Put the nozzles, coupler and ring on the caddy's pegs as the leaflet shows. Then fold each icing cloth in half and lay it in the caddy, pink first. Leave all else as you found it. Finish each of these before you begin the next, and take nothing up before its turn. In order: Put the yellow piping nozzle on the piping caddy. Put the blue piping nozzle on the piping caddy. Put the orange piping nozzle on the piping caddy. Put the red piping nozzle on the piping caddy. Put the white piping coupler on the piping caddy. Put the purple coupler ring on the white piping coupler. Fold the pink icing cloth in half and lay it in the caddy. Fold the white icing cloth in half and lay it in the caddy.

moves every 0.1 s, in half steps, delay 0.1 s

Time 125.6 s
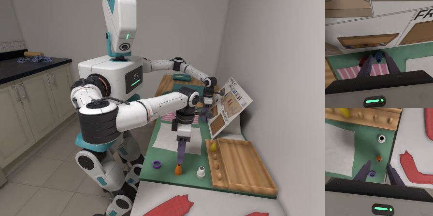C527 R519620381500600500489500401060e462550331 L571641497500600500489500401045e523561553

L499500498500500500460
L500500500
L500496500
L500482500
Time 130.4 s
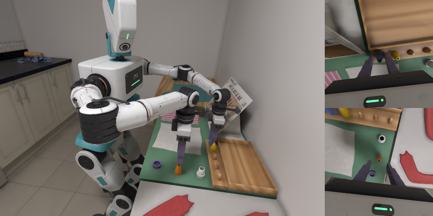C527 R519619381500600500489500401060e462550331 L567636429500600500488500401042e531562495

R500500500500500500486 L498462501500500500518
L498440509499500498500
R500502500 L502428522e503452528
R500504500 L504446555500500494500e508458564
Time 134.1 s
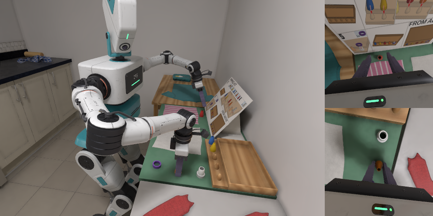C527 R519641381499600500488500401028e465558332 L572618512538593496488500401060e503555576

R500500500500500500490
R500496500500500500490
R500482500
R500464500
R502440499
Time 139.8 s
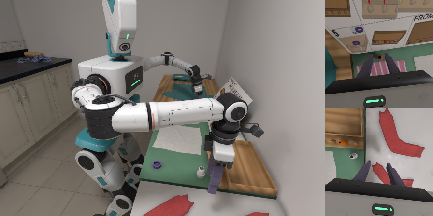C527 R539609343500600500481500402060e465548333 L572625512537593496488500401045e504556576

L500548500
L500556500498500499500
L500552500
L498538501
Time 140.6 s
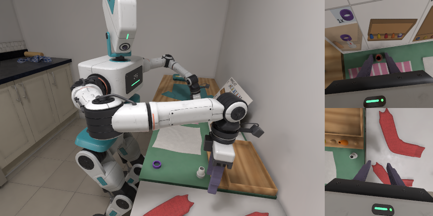C527 R540609343500600500481500402060e465548333 L572640511537593495488499401045e505561575

L500498500500500500460
L500498500500500500460
L500500500500500500460
hold
hold
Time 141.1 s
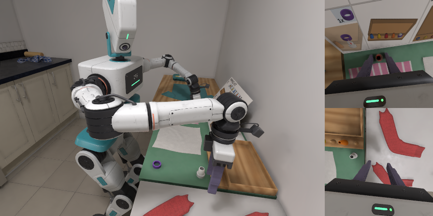C527 R539609343500600500481500402060e465548333 L572640512537593495488499401037e505561575

L500500500500500500472
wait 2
L500488500
L500470500
L499444498
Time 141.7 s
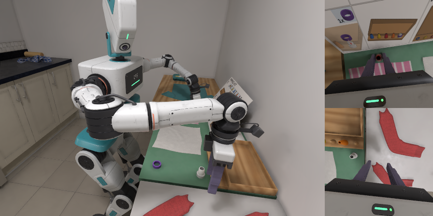C527 R540609343500600500481500402060e465548333 L572639511537593495488499401028e505561575

L500418492
L498422468
L497448433e543470460
L496472406
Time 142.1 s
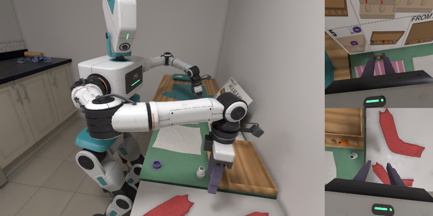C527 R539609343500600500481500402060e465548333 L571623506537593495488499401028e508555572

L494490396
L493502394
L493504394
L493502392
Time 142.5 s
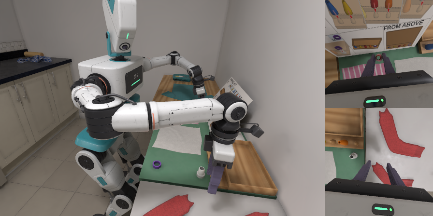C527 R539609343500600500481500402060e465548333 L570620486537593495488500401028e519553559

L495500392e544492408
L493502394e537490404
L493502394
L493502394
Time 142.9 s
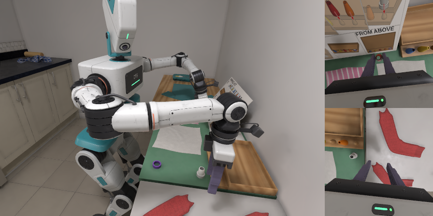C527 R540609343500600500481500402060e465548333 L569621462537593496488500401028e529551538

L493502392
L495500392
L495500394
L493502394
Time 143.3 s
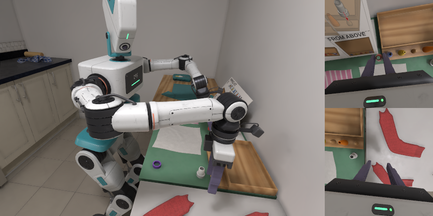C527 R540609343500600500481500402060e465548333 L567621438537593496488500401028e533551515

L493502394
L494500396
L495500400
L497502416
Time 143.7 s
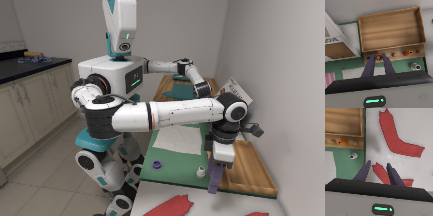C527 R540609343500600500481500402060e465548333 L565622414536593496488500401028e529553491

L499502440499500498500
L502500467
L501498487
hold
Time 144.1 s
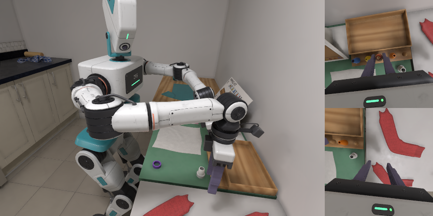C527 R539609343500600500481500402060e465548333 L564622400537593496489500401028e523555476

hold
hold
L502520499
L500542500
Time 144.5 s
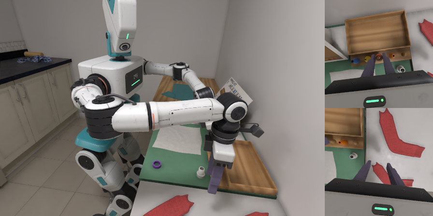C527 R540609343500600500481500402060e465548333 L564622400537593495488500401028e523555476

L499550498
L499544498
L500536500
L500526500
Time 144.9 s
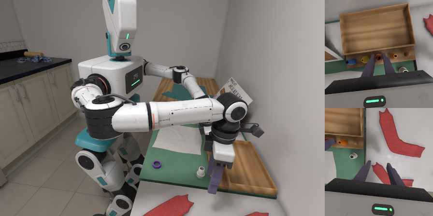C527 R539609343500600500481500402060e465548333 L565633400537593496489500401028e522561475

L500514500
hold
hold
L500500500500500500514
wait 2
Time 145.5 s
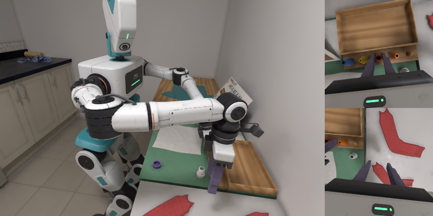C527 R539609343500600500481500402060e465548333 L564635400537593495488500401028e522562475

hold
hold
hold
L500490500
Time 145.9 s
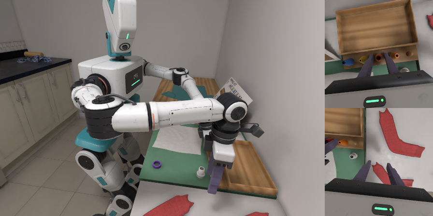C527 R539609343500600500481500402060e465548333 L565635400537593495488500401042e522562475

L500472500
R501500502500502500484 L500448506500498500518
R502502506 L497428519501498502500
R501506512500498500500 L491436546499494504500
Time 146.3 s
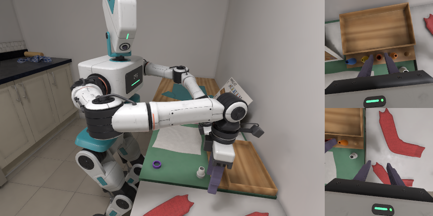C527 R540609343500600500481500402060e465548333 L564629400537593496489500401042e523558476

R501510520 L485466576498490507500
R502510524 L482490598498486509500
R503512526 L481498604498486509500
R502512524500498500500 L479500604500486508500
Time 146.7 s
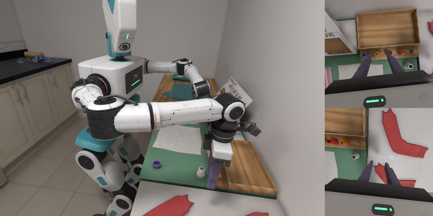C527 R540611347500600500482500402044e466549334 L562620415534594496496498400060e529552492

R502512524 L479502604501484510500
R503512526 L479504604501484510500
R503512526500498500500 L479504604501486510500
R503510526e508496506 L479502604499486511500
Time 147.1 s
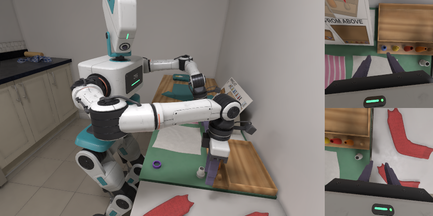C527 R541614352500600500482500402044e468550334 L557619439529596499507497400060e533551514

R503510526 L479502604499484511500
R503512526500498500500 L480502606500484508500
R503514526 L479502604500486508500
R502512524 L479502603501486510500
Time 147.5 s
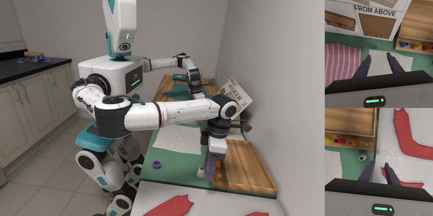C527 R541617358500600499484499401044e470549336 L553619462523597500518496402060e530551536

R502510524 L479502604501486510500
R503512526502498499500 L479502604498486509500
R503512526 L479502603498484509500
R503512526500498500500 L479500603501486510500
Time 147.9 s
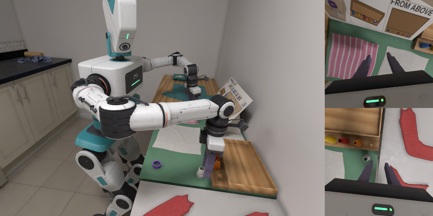C527 R542619364500600500485500401044e472551337 L548620485517599500529496404060e520553558

R502512524 L479500603501486510500
R502512524500498500500 L479500603500486508500
R503510526 L478500601500486508500
R503512526 L480500600500486508500
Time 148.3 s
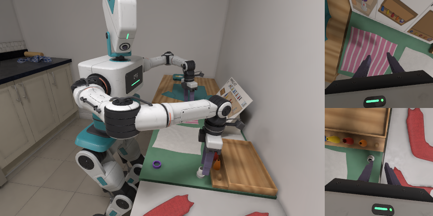C527 R542622370500600500486500401044e474551339 L544620508510599501539497408060e505556575

R503512526500498500500 L481502602498486509500
R502512524 L480502600498486509500
R502510524 L481500594500486508500
R501508518 L485498578502488506500
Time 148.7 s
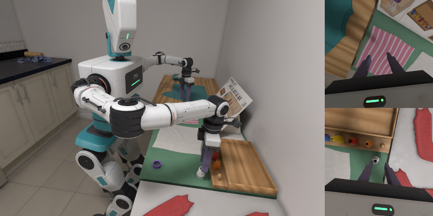C527 R543625376500600500487500401044e477553341 L539620533503600499550498414060e483560588

R502506514500498500500 L490500556501492504500
R500504508 L492500533501496504500
R501502502 L497500513
hold
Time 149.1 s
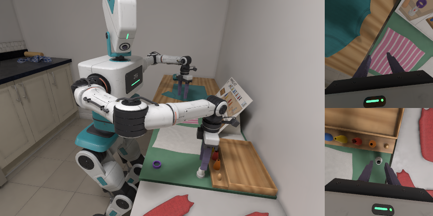C527 R543626379500600500488500401044e478553342 L537620544500600499555499416060e477560589

hold
hold
R501516502
R501534502
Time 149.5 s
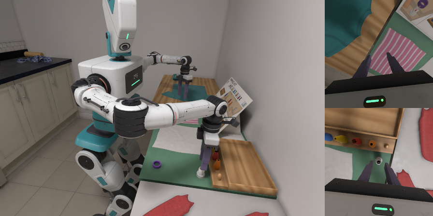C527 R543626379500600500488500401044e478553342 L537620544500600500555500416060e478560589

R500542500502500499500
R500540500
R500534500e502508501
R501524502
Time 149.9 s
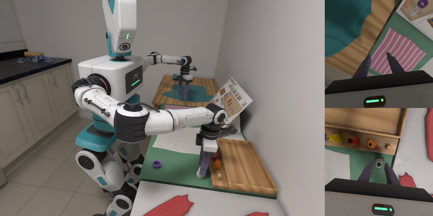C527 R543634379500600501488501401044e478557342 L537620544500600500555500416060e478560589

R500512500
hold
hold
R500500500500500500460
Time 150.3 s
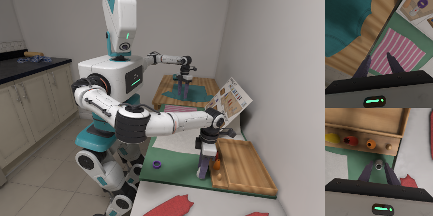C527 R543638379500600501488501401044e479558342 L537620544500600500555500416060e478560589

R500500500500500500460
R500500500500500500460
R500500500500500500469
hold
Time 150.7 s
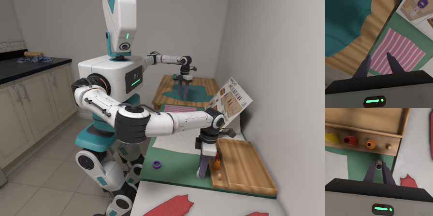C527 R543638379500600501488501401025e479558342 L537620544500600500555500416060e478560589

hold
R500498500
R500484500
R501468502
R500448500
R505432497
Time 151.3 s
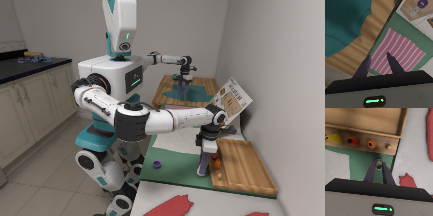C527 R543633379500600500488500401025e478556342 L537620544500600500555500416060e478560589

R524432490
R545442482
R556470475
R559496472
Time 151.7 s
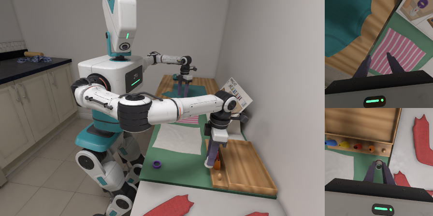C527 R550619376500600501488501401025e480551345 L537620544500600500555500416060e478560589

R548506479
R533504485
R516502492
hold
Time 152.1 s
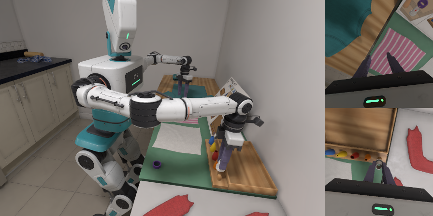C527 R559620372499600501488501401025e487552352 L537620544500600500555500416060e478560589

hold
hold
R502522499
R502542499498502499500
R502548499
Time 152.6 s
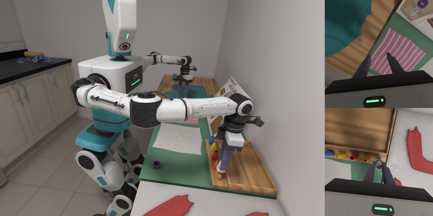C527 R560621372500600501488501401025e487553352 L537620544500600500555500416060e478560589

R500544500
R500538500
R500526500
R500514500
